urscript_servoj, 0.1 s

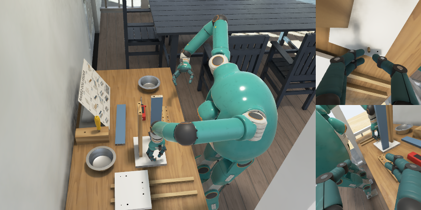R joints 75 128 -119 120 3 67 147, 204 -346 232, 25 92 -30, 90 -33 -28, 79, tips 0 -49 145, 12 48 147, -12 48 147. L joints 110 39 -118 102 99 -48 96, 421 85 68, -1 0 -100, -95 -32 1, 17, tips 0 18 145, 12 -17 147, -12 -16 146. Torso joints 475. Base. Camera 573 957 1283, -12 -72 -68, -99 13 4
servoj([1.3020, 2.2350, -2.0776, 2.0949, 0.0580, 1.1684, 2.5685]) # right
rq_move(95) # right
set_thumb([0.000, -0.049, 0.145]) # right
set_index([0.012, 0.048, 0.147]) # right
set_middle([-0.012, 0.048, 0.147]) # right
servoj([1.9186, 0.6826, -2.0525, 1.7869, 1.7289, -0.8454, 1.6836]) # left
rq_move(220) # left
set_thumb([0.000, 0.018, 0.145]) # left
set_index([0.012, -0.017, 0.147]) # left
set_middle([-0.012, -0.016, 0.146]) # left
set_torso([0.475])
set_base([0.000, 0.000, 0.0000])

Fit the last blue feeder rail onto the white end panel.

servoj([1.3023, 2.2359, -2.0767, 2.0954, 0.0578, 1.1684, 2.5691]) # right
rq_move(93) # right
set_thumb([0.000, -0.050, 0.145]) # right
servoj([1.9512, 0.6916, -2.0600, 1.7998, 1.7602, -0.8470, 1.6720]) # left
set_base([0.000, 0.000, 0.0001])
